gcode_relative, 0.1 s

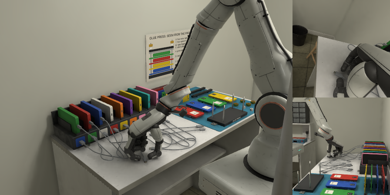R 446 207 0, -9 6 -99, 36 93 3, 10, tips 24 44 155, 25 90 157, 9 61 105, -14 57 94, -30 55 84. Base. Camera -317 684 572, 79 -51 -34, -55 -84 -2

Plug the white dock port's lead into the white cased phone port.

G91 G1 X-0.8 Y0.3 Z-1.4 A0.0 B0.0 C0.0 S10.6
